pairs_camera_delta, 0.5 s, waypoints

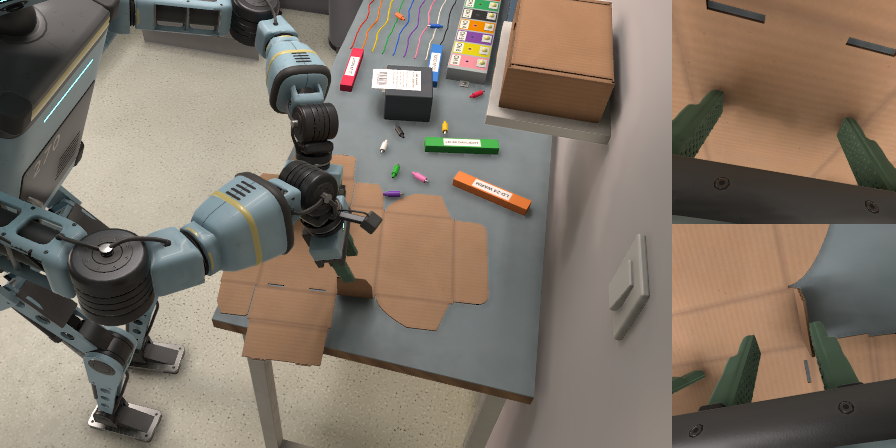R 23 69 1103, 32 59 74, -12 80 -59, 44. L -50 -3 1258, -5 89 44, 99 10 -9, 100. Base. Camera 1760, 0 -66 -75

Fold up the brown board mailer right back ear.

R: position x=+9 y=-9 z=+41 rotation rx=+15.1 ry=-7.1 rz=+1.7 grip=-25 | L: position x=-1 y=+10 z=+13 rotation rx=+0.6 ry=-0.1 rz=+0.2 grip=+1 | base forward=+0 left=+0 turn_left=+0.0
